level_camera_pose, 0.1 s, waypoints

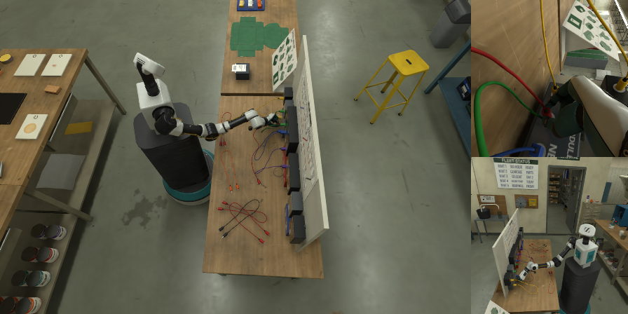R 225 1507 1055, 75 65 -11, 14 1 99, 2, tips 12 36 123, 17 60 125, 7 45 62, -10 43 56, -22 42 51. Base. Camera 1562, -4 88 47, 100 5 0
R556877514575565489514501599002t500500500i500500500m500500500r500500500l500500500 B500500500

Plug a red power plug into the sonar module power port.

R558877514575565490514500599000t507533483i505466483r500500501l501499501
